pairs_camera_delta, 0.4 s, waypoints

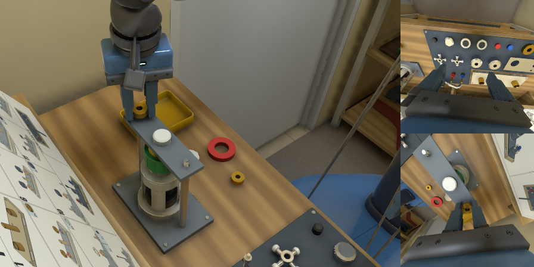R -96 -41 714, -6 68 73, -96 15 -22, 24. L 303 140 604, -29 75 59, 54 64 -55, 94. Base. Camera 703, 6 -68 -73

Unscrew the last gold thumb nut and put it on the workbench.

R: position x=-1 y=+0 z=+1 rotation rx=+3.4 ry=-34.8 rz=-37.5 grip=-10 | L: position x=+0 y=+0 z=+0 | base forward=+0 left=+0 turn_left=-0.1
